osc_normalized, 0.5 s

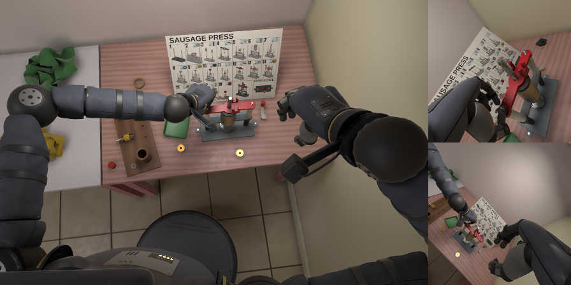R 401 -240 1351, 0 0 -100, 88 48 0, 33, tips 15 23 125, 24 71 125, 6 71 125, -10 41 66, -22 39 59. L 564 -40 966, 0 -1 -100, -91 42 0, 8, tips 18 -30 107, 18 -61 108, 6 -45 63, -10 -43 56, -22 -42 51. Base. Camera 208 -124 1869, 26 4 -96, 15 -99 0

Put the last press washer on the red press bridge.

[0.000, 0.000, 0.000, 0.000, 0.000, 0.000, 0.32, 0.000, 0.000, 0.000, 0.000, 0.000, 0.000, 0.000, 0.000, 0.000, 0.000, 0.000, 0.000, 0.000, 0.000, 0.000, 0.000, 0.000, 0.000, 0.000, 0.000, 0.000, 0.50, -0.007, 0.054, -0.005, -0.005, -0.067, -0.003, 0.000, 0.008, 0.060, 0.002, 0.012, 0.050, 0.003, 0.013, 0.034, 0.000, 0.000, 0.000]
